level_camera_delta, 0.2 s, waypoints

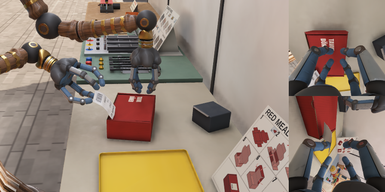R -170 508 1169, 86 41 -29, 14 -75 -65, 62, tips 0 -42 179, 40 0 179, 0 40 179, -40 0 179. L 17 558 1335, 0 100 0, 77 0 64, 38, tips 0 29 179, 28 0 179, 0 -29 179, -28 0 179. Base. Camera 705, 1 41 91, 100 -3 0

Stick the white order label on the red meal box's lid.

R506496503495504495501t500501500i501500500m500501500r499500500 L501499504500500500501t500500500i500500500m500500500r500500500 B499501500
